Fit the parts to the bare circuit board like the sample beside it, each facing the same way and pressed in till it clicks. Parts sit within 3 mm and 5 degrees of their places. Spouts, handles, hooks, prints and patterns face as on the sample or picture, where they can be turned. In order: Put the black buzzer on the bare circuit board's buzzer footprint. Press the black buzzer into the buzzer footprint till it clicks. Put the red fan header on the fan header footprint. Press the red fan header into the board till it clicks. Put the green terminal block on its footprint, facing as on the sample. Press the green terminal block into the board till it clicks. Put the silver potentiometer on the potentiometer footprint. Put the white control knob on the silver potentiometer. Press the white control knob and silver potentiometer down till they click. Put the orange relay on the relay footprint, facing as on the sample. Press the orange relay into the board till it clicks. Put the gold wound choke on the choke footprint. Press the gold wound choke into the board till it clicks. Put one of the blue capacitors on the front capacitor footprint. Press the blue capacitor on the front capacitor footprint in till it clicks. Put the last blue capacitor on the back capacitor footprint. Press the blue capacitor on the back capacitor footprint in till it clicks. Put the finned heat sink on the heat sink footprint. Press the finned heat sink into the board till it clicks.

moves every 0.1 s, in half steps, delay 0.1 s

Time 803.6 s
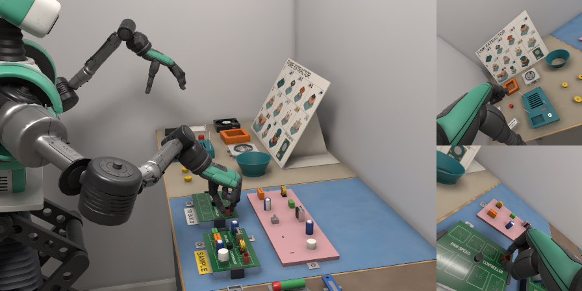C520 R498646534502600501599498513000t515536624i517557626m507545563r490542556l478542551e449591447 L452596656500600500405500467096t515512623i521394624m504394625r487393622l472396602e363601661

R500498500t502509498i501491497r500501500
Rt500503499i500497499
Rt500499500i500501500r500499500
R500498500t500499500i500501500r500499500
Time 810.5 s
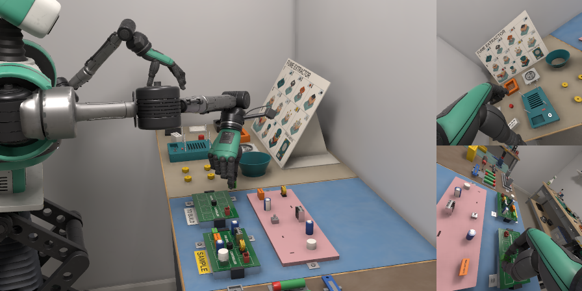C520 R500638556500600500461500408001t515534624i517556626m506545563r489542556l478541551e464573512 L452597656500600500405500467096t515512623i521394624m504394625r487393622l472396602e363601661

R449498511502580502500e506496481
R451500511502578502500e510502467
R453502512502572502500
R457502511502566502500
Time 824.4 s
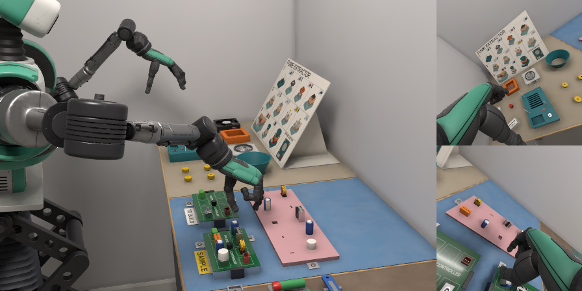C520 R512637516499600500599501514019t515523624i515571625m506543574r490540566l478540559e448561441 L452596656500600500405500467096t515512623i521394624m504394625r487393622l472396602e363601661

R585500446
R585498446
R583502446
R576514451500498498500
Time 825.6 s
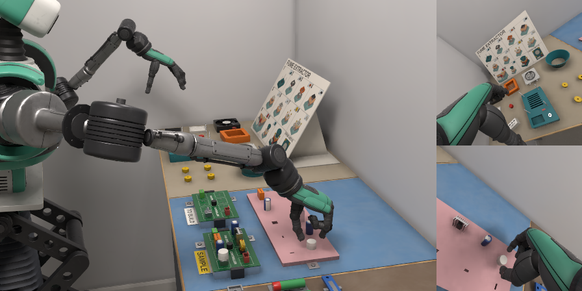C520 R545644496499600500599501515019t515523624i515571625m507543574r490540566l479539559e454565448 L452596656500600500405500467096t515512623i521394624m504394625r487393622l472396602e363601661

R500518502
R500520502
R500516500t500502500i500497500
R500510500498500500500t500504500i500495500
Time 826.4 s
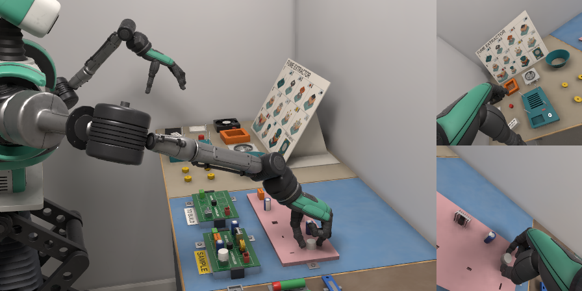C520 R545649497499600499599501515011t515528624i515565626m507543574r490540566l479539559e455566449 L452596656500600500405500467096t515512623i521394624m504394625r487393622l472396602e363601661

Rt500501500
Rt501503499i501495498m500501499r500500499
R500496502t501508498i501492497m500500497r500500497l500500498
R491476506t501512496i501490496e495486493
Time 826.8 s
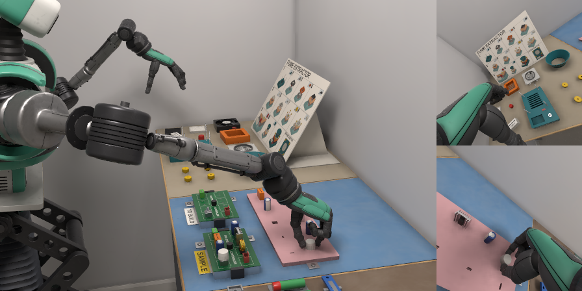C520 R544649497499600499599501515009t515528624i516561625m507544574r490540566l479539559e455566449 L452596656500600500405500467096t515512623i521394624m504394625r487393622l472396602e363601661

R477454514t501512497i501491497m500500497r500500497l501500497e487474483
R457444527i501490497m500500497r500500497
R438444537m500500497r500500497l501501497
R425466545m500500497r500500497
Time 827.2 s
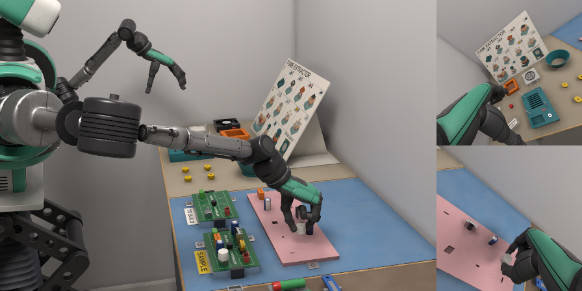C520 R538639501500600499599500515008t515530624i515561625m507544570r490540562l479539556e452562446 L452596656500600500405500467096t515512623i521394624m504394625r487393622l472396602e363601661

R419488552
R415500554500502502500m500500497r500501497l500500498
R415500556
R413500555m500500497r500501497l500500498
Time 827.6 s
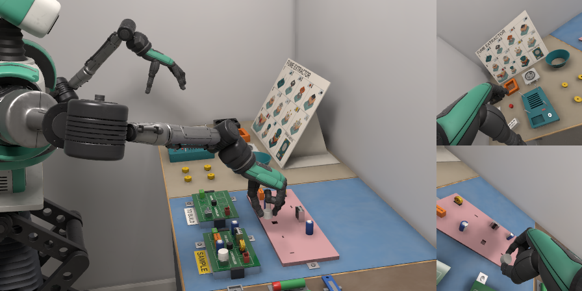C520 R520636511500600499599500514008t515530624i515561625m507544567r490541559l479540553e448561441 L452597656500600500405500467096t515512623i521394624m504394625r487393622l472396602e363601661

R413500553
R415500554e510492512
R417500554m500501498r499501499l500501499
R422504549
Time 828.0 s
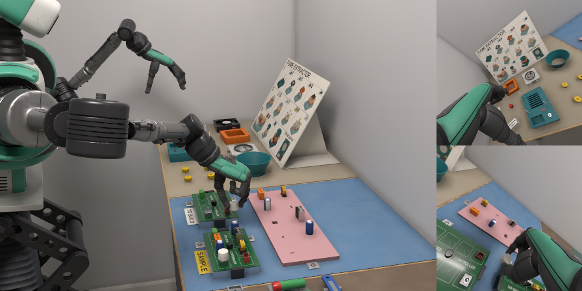C520 R501636523500600499599500514008t515530624i515561625m507544564r490541557l479540552e449561442 L452596656500600500405500467096t515512623i521394624m504394625r487393622l472396602e363601661

R432510540
R452512530500500500500
R470512519
R484506509
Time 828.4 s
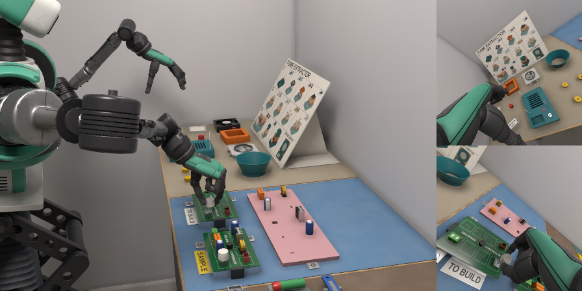C520 R489638530500600499599500514008t515530624i515561625m507545563r490542556l478541551e453561446 L452596656500600500405500467096t515512623i521394624m504394625r487393622l472396602e363601661

hold
R500500500
hold
hold
R502500500500500502500
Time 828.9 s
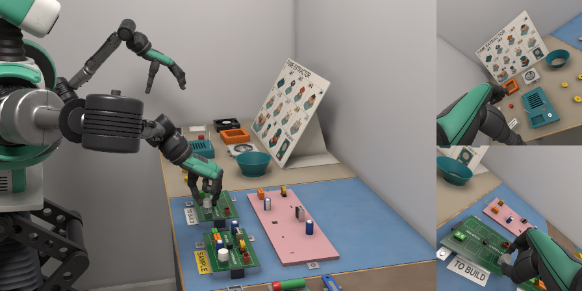C520 R487639532500600499599500514008t515530624i515561625m507545563r490542556l478541551e454561447 L452596656500600500405500467096t515512623i521394624m504394625r487393622l472396602e363601661

R502502500499500504500
R502504500
R500506500
R500508500
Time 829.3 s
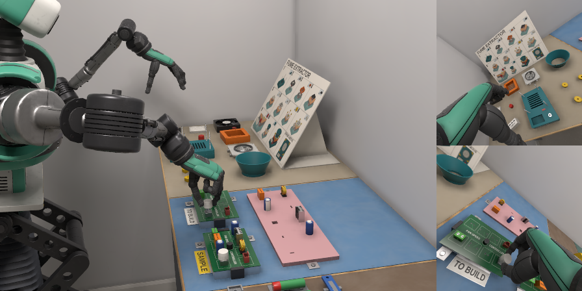C520 R487640532498600499599502514008t515530624i515561625m507545563r490542556l478541551e454561448 L452596656500600500405500467096t515512623i521394624m504394625r487393622l472396602e363601661

R500508500
R500508500
R500508500
hold
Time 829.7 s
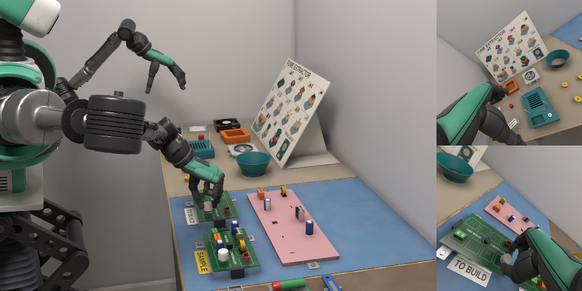C520 R487641532498600499599502514008t515530624i515561625m507545563r490542556l478541551e454562448 L452596656500600500405500467096t515512623i521394624m504394625r487393622l472396602e363601661

hold
hold
Rt501506499i501495499
R500498498t499500500i500499500
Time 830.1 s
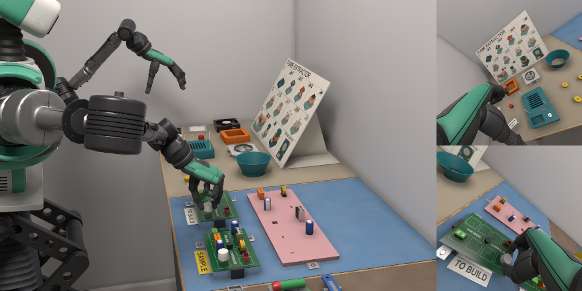C520 R487642532498600499599502514008t515530624i515561625m507545563r490542556l478541551e454562448 L452596656500600500405500467096t515512623i521394624m504394625r487393622l472396602e363601661

Rt500499500i500501500
Rt500498500i500501500
Ri500502500
Rt501498500i500503500
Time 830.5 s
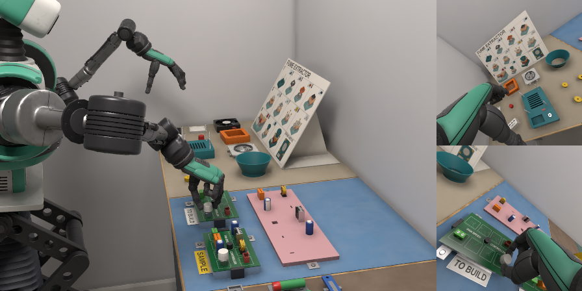C520 R487642532498600499599502514011t514528624i515563625m507545563r490542556l478541551e454562448 L452596656500600500405500467096t515512623i521394624m504394625r487393622l472396602e363601661

Rt500497500i500503500
Rt500498500i500504500m500499504r500500503l500500502
R500496500m500498507r500499504l500499503
R500492500m499499509r501497505l501497504
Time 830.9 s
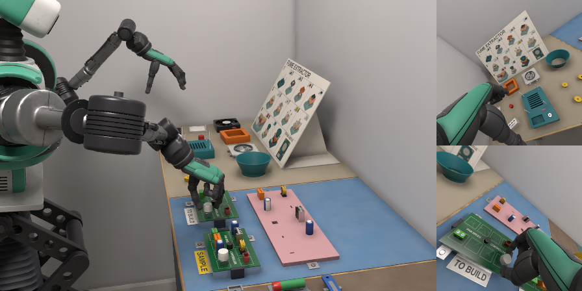C520 R487642532498600499599502514015t515525624i515566625m507544564r490542557l478541552e454562448 L452596656500600500405500467096t515512623i521394624m504394625r487393622l472396602e363601661

R502480500r500499506l501499505
R506472501m500501504
R520480504r500501503l500500503
R531494506502498498500m500500502r500500502l500500502e504492509
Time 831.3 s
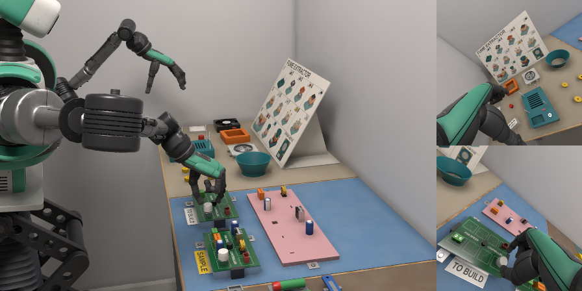C520 R488637532498600499599502514016t515525624i515568626m506543573r490540564l479539558e454561448 L452596656500600500405500467096t515512623i521394624m504394625r487393622l472396602e363601661

R526506505
R510512502500498498500
R500516500
R498522498
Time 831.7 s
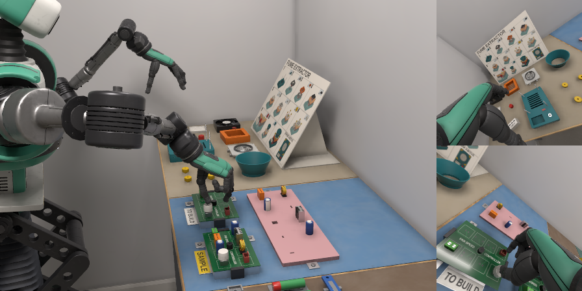C520 R493638533499600500599501515016t515524624i515568626m506543574r490540566l478539559e454560449 L452596656500600500405500467096t515512623i521394624m504394625r487393622l472396602e363601661

R498526498
R498530498t501501501
hold
R501530496
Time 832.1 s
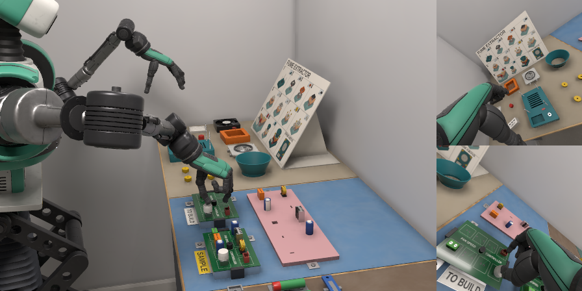C520 R492639533499600500599501515016t513525624i515568626m506543574r490540566l478539559e455561449 L451596656501600500405501467096t515512623i521394624m504394625r487393622l472396602e363601661

Rt503499501
hold
R501528494t504500501
R501514494
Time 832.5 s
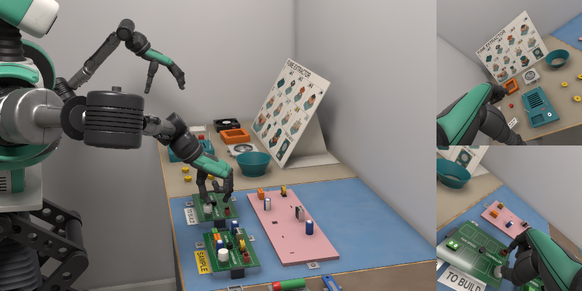C520 R492639533499600500599501515016t513525624i515568626m506543574r490540566l478539559e455560449 L451596656501600500405501467096t515512623i521394624m504394625r487393622l472396602e363601661

R502498498t503501501i500498500
R514490511t501501500i500496499
R528486525t500507498i500491498m500500498r500500498l500500499
R543486542t500511497i501488497m500500497r500500497l501500497
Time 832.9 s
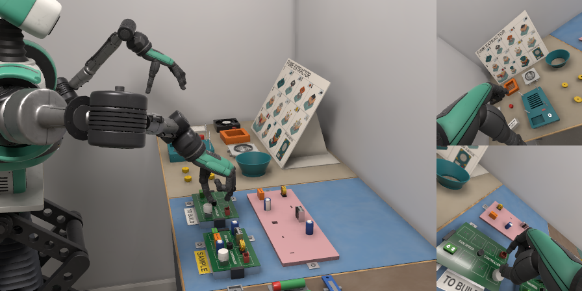C520 R494638534499600499599502515014t516526625i516567625m506543574r490540566l478539559e455560450 L452597656500600500405500467096t515512623i521394624m504394625r487393622l472396602e363601661

R559488557500502498500t499500501i499502501m500500501r500500501l500500501
R569492566
R571500566r500500502l500500502e531494577
R570514564t500498500
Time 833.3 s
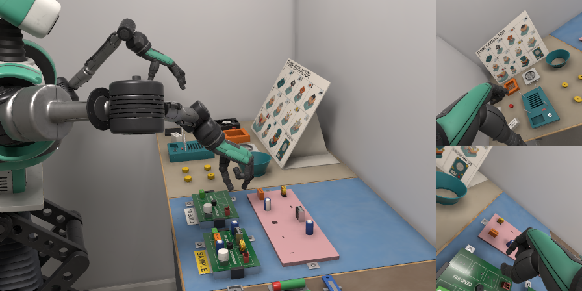C520 R506636545499600499599501514009t515529624i515564625m506543574r490540565l478539559e462559462 L452596656500600500406500467096t515512623i521394624m504394625r487393622l472396602e363601661

R564526561i500501500
R550534548
R537530533
R519520516
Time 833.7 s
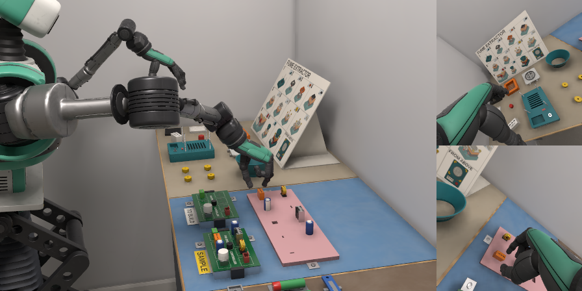C520 R519640558499600499599501514012t515527624i515566626m506543575r490540566l478539560e467562479 L452596656500600500405500467096t515512623i521394624m504394625r487393622l472396602e363601661

hold
hold
hold
R498508500
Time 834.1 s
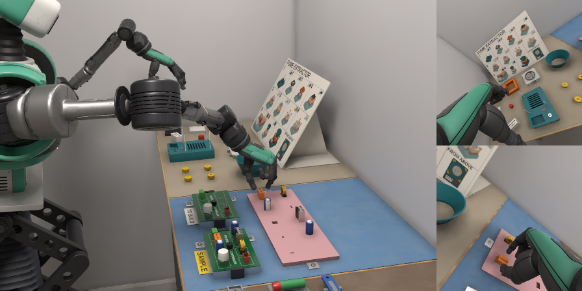C520 R521643561499600500599501514012t515527624i515566626m506543575r490540566l478539560e467564482 L452596656500600500405500467096t515512623i521394624m504394625r487393622l472396602e363601661

R498518500
R498520500
R498516500t500503500i500497500
R498512500t500505500i500495500
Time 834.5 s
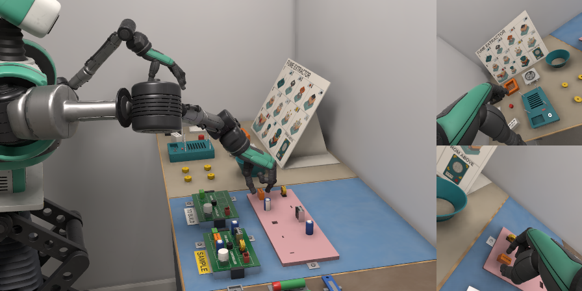C520 R521646561500600500599501514012t515527624i515566626m506543575r490540566l478539560e467565482 L452596656500600500405500467096t515512623i521394624m504394625r487393622l472396602e363601661

R500506500t500505500i500494500
R500502500t500505500i501494500
Rt500504500i501494500
Rt500504500i501494500
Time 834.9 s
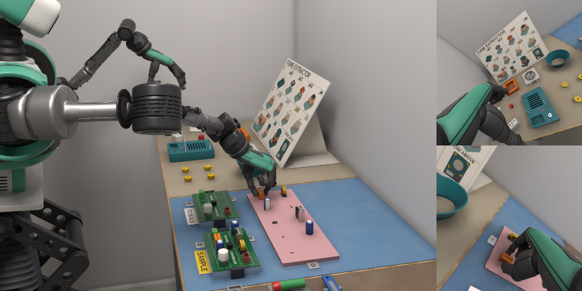C520 R521648561500600500599501514003t515533624i516559626m506543575r490540566l478539560e467566483 L452596656500600500405500467096t515512623i521394624m504394625r487393622l472396602e363601661

Rt500502499i500496499m500500499
R500500498t501507498i501493497m500500498r500500498l501500498
R500498498t501511496i502489495m500500497r500500497
R498482500500502500500t501512496m500500497r500500497l501500497
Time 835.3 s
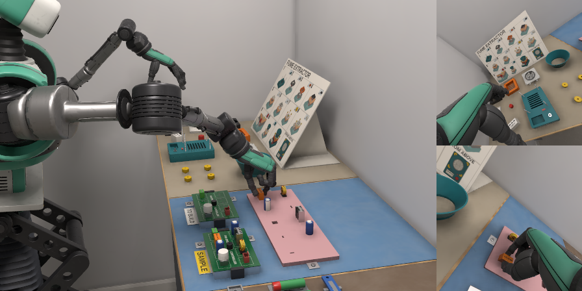C520 R521648561500600500599501514002t515533624i516557626m506543573r490540565l479539559e467566483 L452596656500600500405500467096t515512623i521394624m504394625r487393622l472396602e363601661

R498462500500506500500t501512496i502489496m500500497r500500497
R494454499500514500500m500500497r500500497l501500497
R488458498500524500500m500500497r500500497
R482474497500536500500m500500497r500500497l500500498
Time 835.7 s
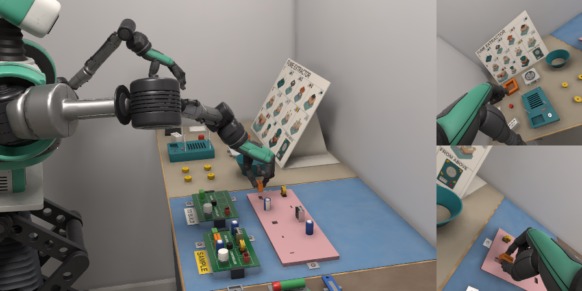C520 R520640560500600500600500506001t515535624i516557625m506544570r490540561l479539555e467563482 L452596656500600500405500467096t515512623i521394624m504394625r487393622l472396602e363601661

R478490496500548500500m500500497r500501497l500500498
R476498496498560502500
R472500495498568502500m500500497r500501498l500501498
R469500492500574500500
